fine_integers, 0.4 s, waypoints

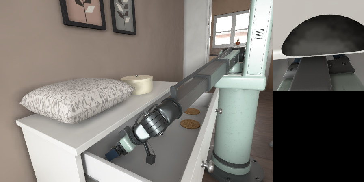R 415 1006 24, 75 4 -66, 6 -100 0, 76. Camera 67 1358 377, 54 -81 -25, -84 -54 -7
41474,100562,2407,-28365,-768,-12895,7632

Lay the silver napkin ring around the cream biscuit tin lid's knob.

41461,100558,2405,-28357,-774,-12892,3990
